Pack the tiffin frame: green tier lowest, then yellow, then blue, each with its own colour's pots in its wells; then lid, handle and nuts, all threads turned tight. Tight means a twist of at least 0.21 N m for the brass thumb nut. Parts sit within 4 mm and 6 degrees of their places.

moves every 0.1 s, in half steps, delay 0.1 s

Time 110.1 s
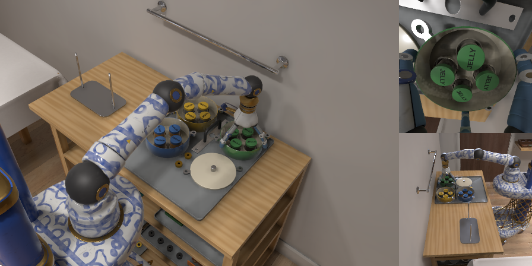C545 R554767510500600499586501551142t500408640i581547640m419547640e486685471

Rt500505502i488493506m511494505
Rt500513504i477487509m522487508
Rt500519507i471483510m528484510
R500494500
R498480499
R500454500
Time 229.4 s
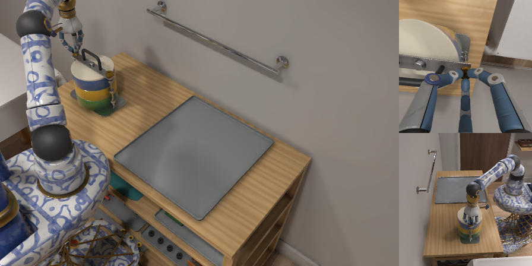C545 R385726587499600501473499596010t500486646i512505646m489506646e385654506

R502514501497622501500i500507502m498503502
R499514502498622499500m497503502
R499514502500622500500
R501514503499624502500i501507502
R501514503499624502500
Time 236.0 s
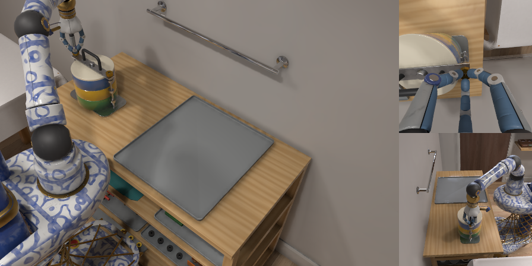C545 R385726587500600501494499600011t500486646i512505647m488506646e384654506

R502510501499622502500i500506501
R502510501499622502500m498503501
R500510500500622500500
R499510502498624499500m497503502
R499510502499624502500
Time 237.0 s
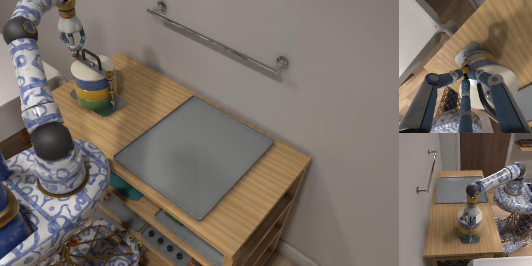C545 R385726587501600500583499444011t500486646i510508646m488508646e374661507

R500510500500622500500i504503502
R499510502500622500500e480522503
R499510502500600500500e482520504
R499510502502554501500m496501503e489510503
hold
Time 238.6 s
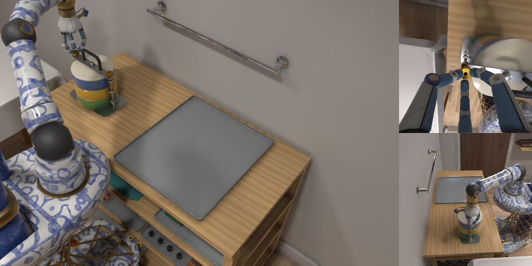C545 R385725587501600500567499426015t500486646i514508647m486507648e374661507

R500500500500382500500
R500498500500382500500
R501498498500380500500
R500500500500380500500e513488498
R500498500500380500500
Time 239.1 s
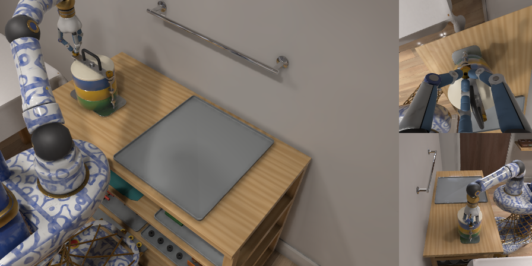C545 R385725587500600500596500527012t500486646i512507646m488507647e378657506

R500500500501380498500
R503500499500382500500
R501498498500382500500
R500500500500380500500
R500500500501380498500e515496501
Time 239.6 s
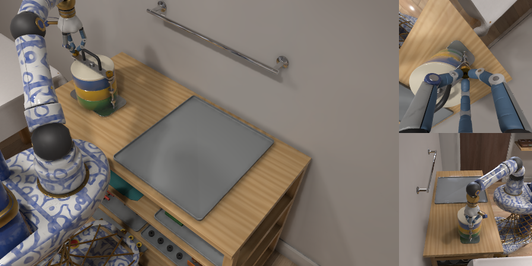C545 R385725587500600501518500598012t500486646i513507646m488507647e384654506

R500500500501380498500
R498500499498380499500
R500498500498382499500
R502500501500382500500
R500498500500380500500e515498501
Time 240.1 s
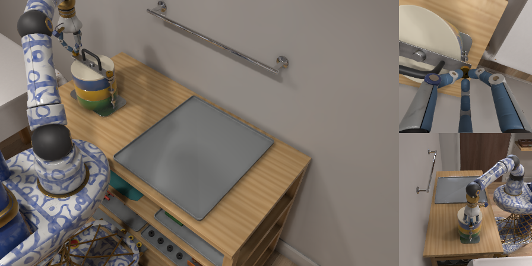C545 R385725587499600500420500560012t500486646i513507646m488507647e389653506

R501498498500380500500
R500500500501382498500
R500500500501382498500
R498500499500380500500
R500500500500380500500
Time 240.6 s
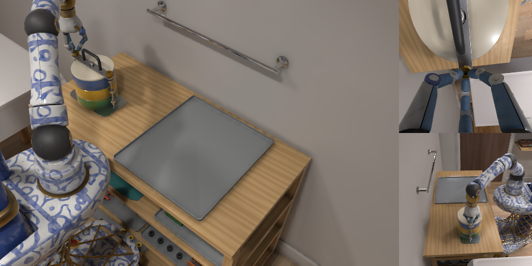C545 R385725587500600500411500455012t500486646i513507646m488507647e394653507

R502500501500380500500e512500502
R500500500500380500500
R498504499501404498500
R501510498501450498500
R501512498500508500500
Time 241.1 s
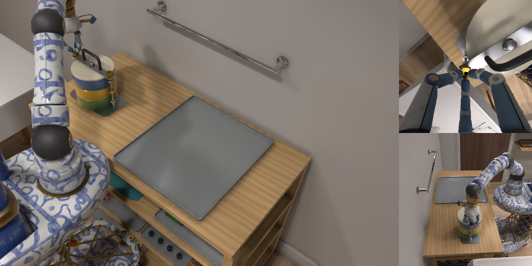C545 R385726587500600500488500401012t500486646i513507646m488507647e397653507

R500510500499568502500
R502510501499606502500i499500501
R502508501500620500500i499501501m499500501
R500508500500622500500
R499508502500624500500i500502501e474504498
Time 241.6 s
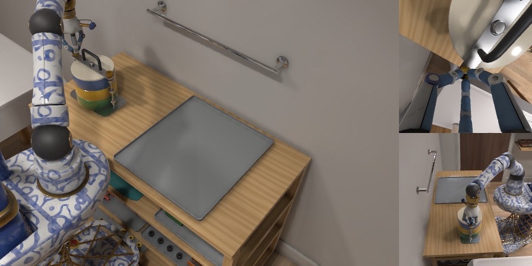C545 R385726587499600500424499435011t500486646i512505646m488507646e394652507

R499510502498624499500i500503501e473508499
R502510501498622499500i500504502e475508500
R502508501499622502500m499500502
R500510500499622502500
R500510500500622500500i501505502
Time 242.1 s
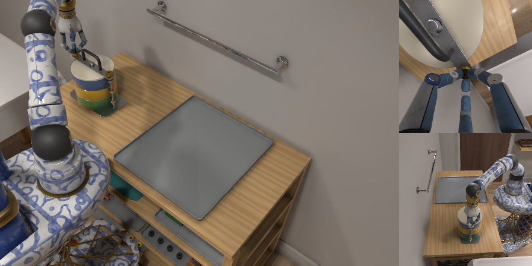C545 R385726587499600500408499539011t500486646i511505646m488507646e389653506

R500510500498622499500
R500510500497624501500m498499501
R500510500499624502500i501505502e472510501
R498510499499622502500i502505501
R498510499499622502500
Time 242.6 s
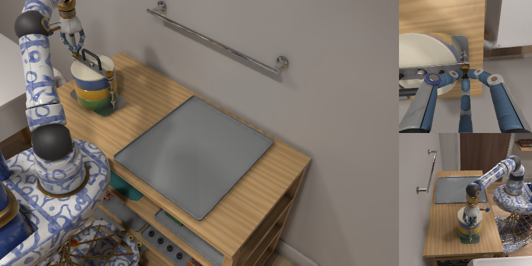C545 R385726587500600501495499600011t500486646i511507647m488507647e383655506

R500510500499622502500
R498510499499622502500
R497510501499622502500i503502501
R497510501499622502500e473518504
R497510501499622502500m497499501
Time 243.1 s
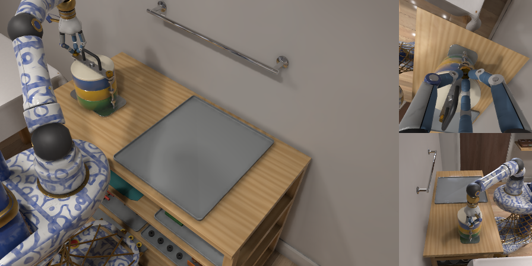C545 R386726587500600501587500550012t500486646i512508646m489507646e378657506

R497510501500622500500
R496510503500624500500i502501501
R496510503501622503500i503501502
R496510503501622503500e480518503
R497510501500622500500i503500502m497498502e478522504
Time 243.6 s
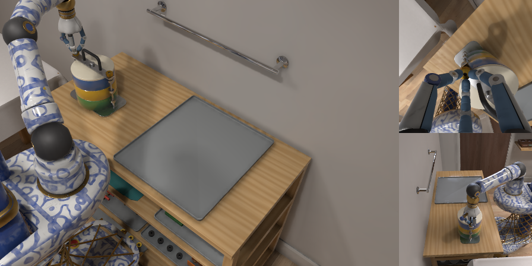C545 R385727587500600500583500444012t500486646i511508646m488508646e373661507

R498510504500622500500e480522503
R498510504502622501500m497497502
R498510504502600501500m496497502
R498510504500554500500
R498510504500518500500i503500501
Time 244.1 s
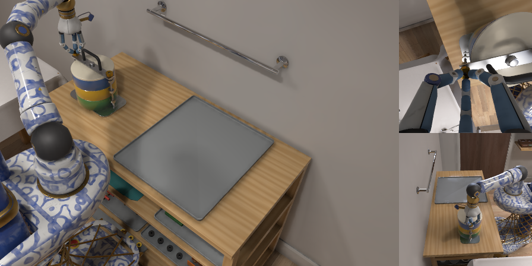C545 R385726587500600500500500400012t500486646i512508647m489508647e370664508

Rm495497501
hold
R501506503i503499501
R501500503
R499494502500480500500m495497501
R499494502500432500500i499500500
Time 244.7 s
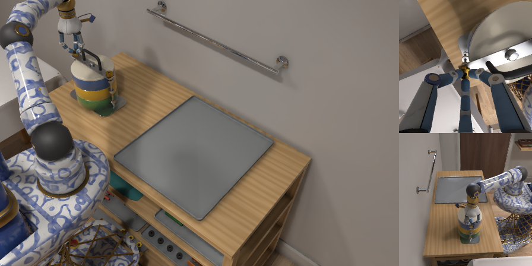C545 R385726587500600499499499400014t500486646i514507647m486505647e371664508

R500496500500396500500i498500499m500501500
R500498500500384500500m503503499e509488496
R500500500501380498500
R500500500501380498500
R500498500500380500500
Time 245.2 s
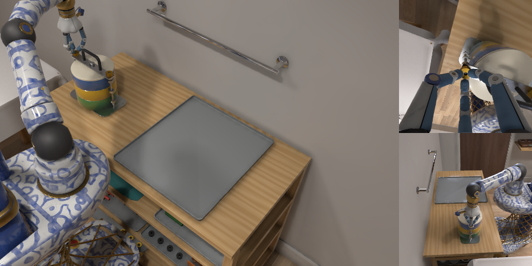C545 R385726587501600500582499443013t500486646i513507647m487507647e374660507

R500500500500380500500m501500500
R500500500500380500500e514488496
R501498498500382500500
R500498500500382500500
R500500500500380500500
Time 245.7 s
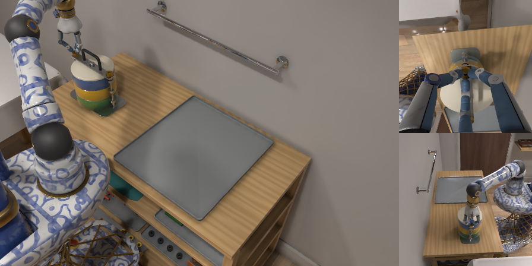C545 R385726587500600501588500548012t500486646i512507647m488507646e379656506

R500500500500380500500
R500498500500382500500e516494499
R500500500501382498500
R500500500501380498500
R501498498498380499500
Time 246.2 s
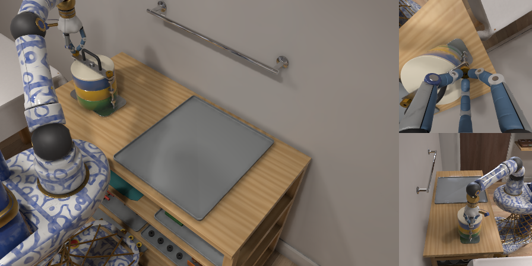C545 R385726587500600501496499600012t500486646i512507647m488507646e384654506

R501498498498380499500
R500500500500380500500
R500500500500382500500e515498501
R500500500500382500500
R500500500500380500500
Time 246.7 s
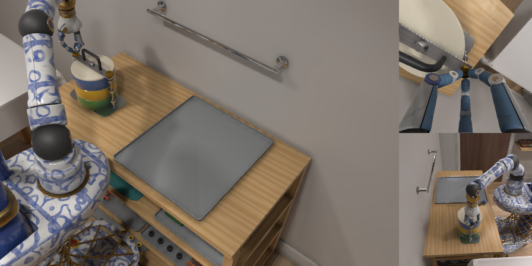C545 R385726587499600500409499541012t500486646i512507647m488507646e389653506

R502498501501380498500
R500500500501380498500
R498500499500382500500
R500500500500382500500e512500502
R500500500500380500500
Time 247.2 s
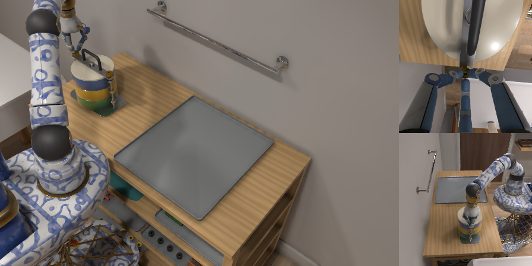C545 R385726587499600499423499437012t500486646i512507647m488507646e394653507

R498500499501380498500
R503502499501404498500
R501510498500450500500
R500514500500508500500
R500510500500566500500
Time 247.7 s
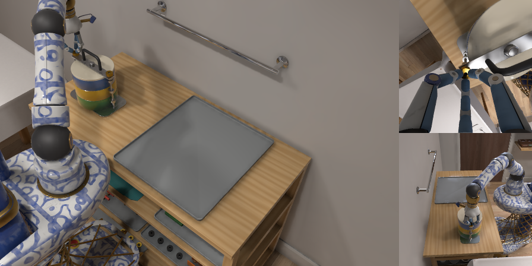C545 R385726587500600500488500401012t500486646i512507646m488507646e397653507

R499510502499606502500
R499510502499620502500m499500501
R499510502500622500500i499502501e474502498
R499510502500624500500e472502497
R499510502500624500500i499503501m498500501e476504499
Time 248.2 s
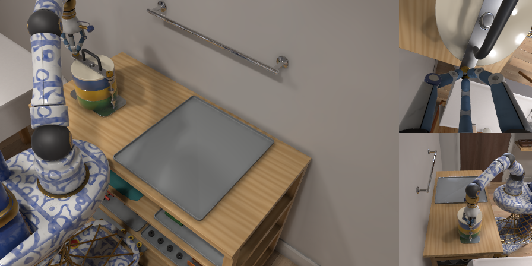C545 R385727587499600500412499453011t500486646i513505646m489507646e392653507

R500510500500622500500m499500501e479504498
R500510500500622500500i499502501m499501501e478504500
R499510502499622502500i499503501e478506500
R500510500499622502500m499501501
R500510500498622499500i500504501
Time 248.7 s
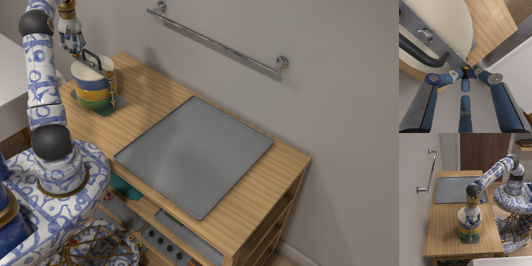C545 R385727587499600500419499559011t500486646i512505646m488506646e387653506

R500510500498622499500
R499510502499622502500i500504501
R500510500499622502500
R500510500499622502500i500504502e472514501
R500510500499624502500i500504502m499500502
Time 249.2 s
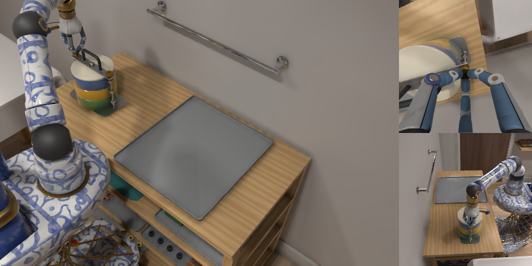C545 R385727587500600501516499599012t500486646i512506646m488507646e382655506

R499510502500624500500m498500502
R499510502500622500500
R500512500499622502500i501504501
R500512500499622502500i501505501
R499512502499622502500e475520505
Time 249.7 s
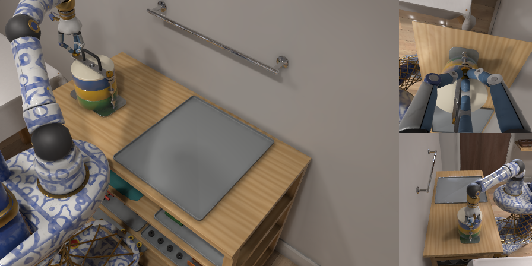C545 R385727587500600501596499529011t500486646i512506647m489507646e377658506

R499510502499622502500
R499510502499622502500m497500502
R499512502500622500500
R499512502500622500500i502503502
R499510502502624501500e478520502
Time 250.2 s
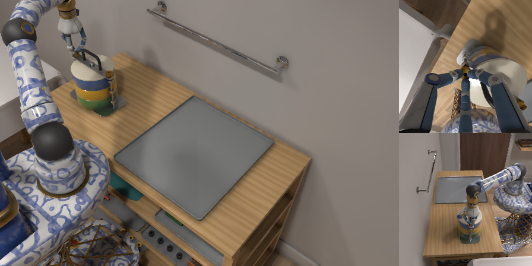C545 R385727587501600500569499427011t500486646i511508646m489507646e373662507

R499512502502624501500m496500502
R499512502500600500500
R499512502500552500500
R499512502500518500500i503503501
hold
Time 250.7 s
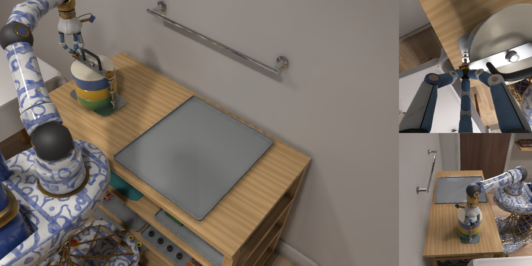C545 R385727587501600500497500400011t500486646i511507647m489507647e370665508

Rm496500502
R499506502m495500502
R499498502
R499494502500480500500i503502502
R499494502500440500500i502500501m495500502
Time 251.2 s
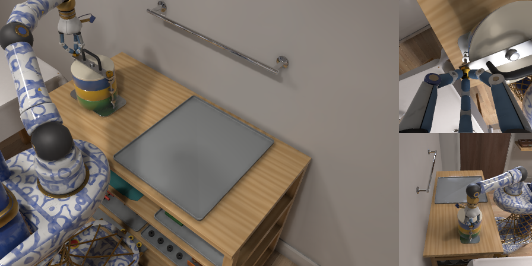C545 R385727587500600499498499400014t500486646i513510647m487507647e370664508

R500496500500410500500i499498499m499500500
R500498500500398500500m503500499e506490497
R500498500500394500500i498498499
R500500500501394498500m503500499
R500500500503396499500
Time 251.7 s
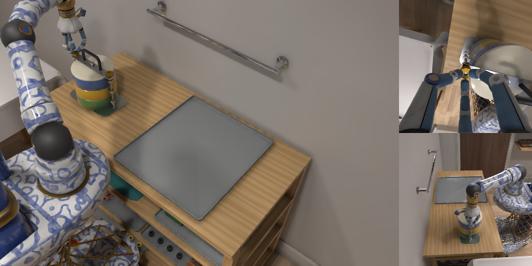C545 R385726587501600499575499433013t500486646i513508647m487507647e373661507

R500500500500396500500
R500500500500414500500
R500500500500454500500
R501498498
hold
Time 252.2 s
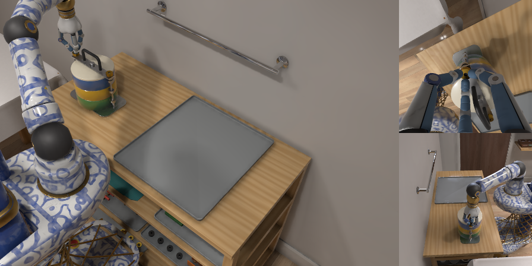C545 R385726587501600500600499496013t500486646i512507647m488507647e376659506

hold
Rt500495501i505503500m495503500
Rt500489501i509505500m491506500
Rt500490500
hold
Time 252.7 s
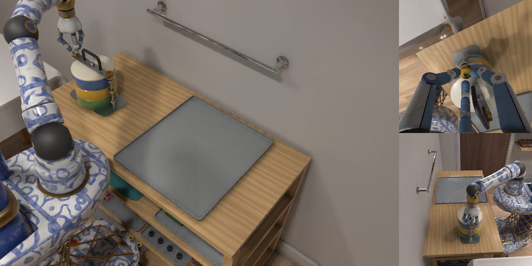C545 R385726587501600500600499496029t500477647i519511647m481511647e376659506

hold
hold
R500504500
R500512500499500502500
R501520498
R503522499
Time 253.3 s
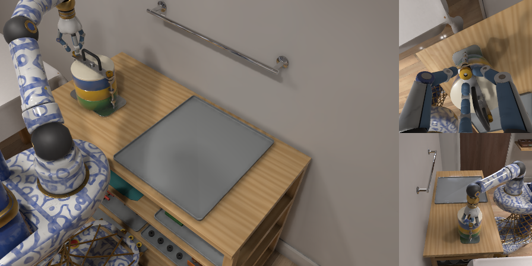C545 R385728587500600500600500495034t500475646i521512647m479513647e376659507

R501516498
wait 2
Rm499500500
hold
Rt500504500i496497500m504497500
hold
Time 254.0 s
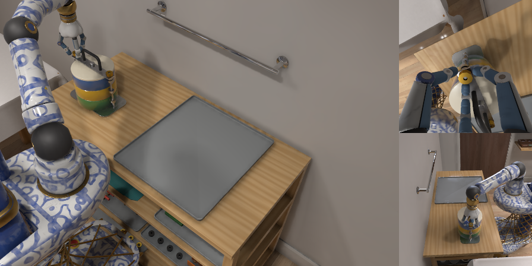C545 R385731587500600500600500496032t500476646i521512647m479512646e375659507

Rt500504500i495497500
Rt500504500i495498500m504497500
Rt500502500i499500500m504498500
Rt500508497i488494494m511494495
Rt500517491i477487485m522488486
Rt500521489i473485482m525486483
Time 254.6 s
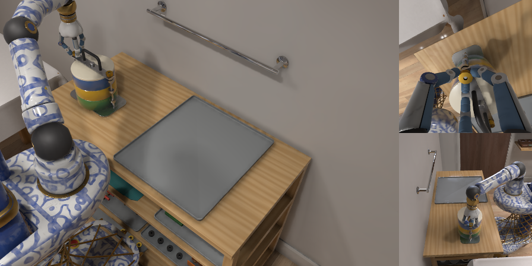C545 R385731587500600500600500496021t500480646i516509646m484509646e375659507

R502500501499508502500t500514493i481489489m517490489
R502500501499524502500m517490490e493510505
R500500500500534500500
R500500500500538500500t500516492i478489487m521488487
R500500500500540500500t500514493i480491489m518489489
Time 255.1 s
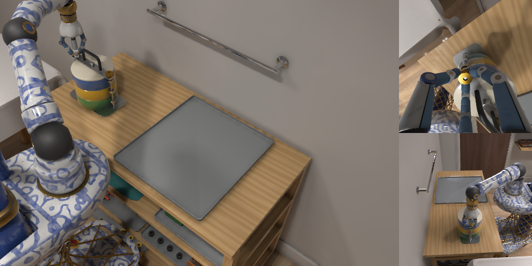C545 R385731587499600500597501474021t500481646i516507646m485510646e374661507

R500498500500540500500t500515493m518488489
R500498500500540500500i479491488m518487488
R500500500500540500500t500515492i478491487m519487487
R500500500500540500500t500516492
R500498500500540500500i477491487m520486487
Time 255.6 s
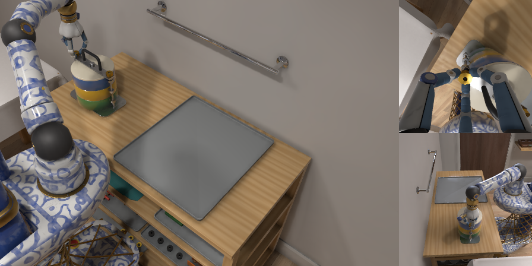C545 R385731587499600500580500440021t500481646i516507646m485510646e373662507

R500498500500538500500t500517492i476491486m521485486
R500498500500538500500t500518491i475490485m522485485
R500498500500540500500
R498498499500540500500i474490484m523484484
R498498499500540500500t500518490
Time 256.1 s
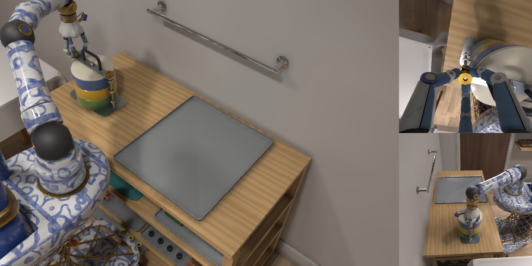C545 R385731587500600500553500415020t500481646i516507646m485510646e371663507

R500498500499538502500
R500498500499538502500t500520489i472489482m525483482e492510498
R501498498500540500500i471489481m525482481
R498498499500532500500t500520489
R498498499500516500500m525481481
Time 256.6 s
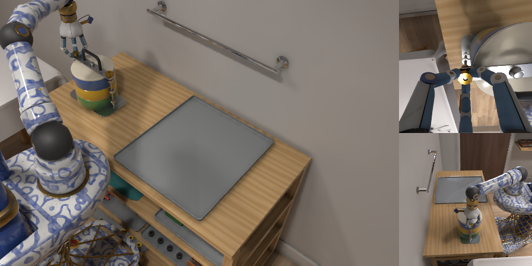C545 R385731587499600500522500402020t500482645i516507646m485510646e370665508

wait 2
Rt500517492i476490486m521484486
Rt500507498i490497496m509494496
Rt500499500i501500500m499500500
Ri501501500m499501500
Rt500499499i501501499m498501499
Rt500498499i501501499
Rm498501500
